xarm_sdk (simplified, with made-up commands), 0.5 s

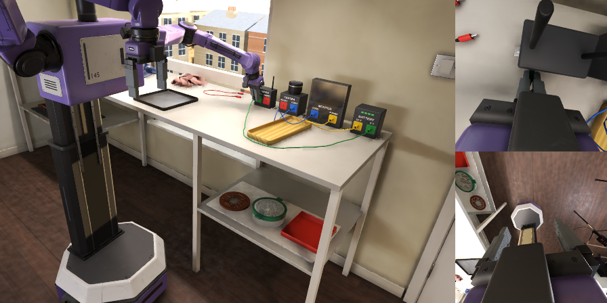R 447 -141 294, 0 0 -100, 0 -100 0, 94. L 355 715 51, 5 37 -93, 99 -13 0, 10. Base. Camera 1058 -754 537, -45 77 -45, 85 52 5
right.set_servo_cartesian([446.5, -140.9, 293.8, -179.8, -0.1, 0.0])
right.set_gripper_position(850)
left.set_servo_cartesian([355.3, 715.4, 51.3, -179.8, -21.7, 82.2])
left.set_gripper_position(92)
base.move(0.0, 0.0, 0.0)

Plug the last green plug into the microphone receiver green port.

right.set_servo_cartesian([447.5, -136.9, 294.0, -180.0, 0.0, 0.0])
left.set_servo_cartesian([355.7, 723.9, 49.9, -179.9, -23.1, 82.2])
left.set_gripper_position(0)
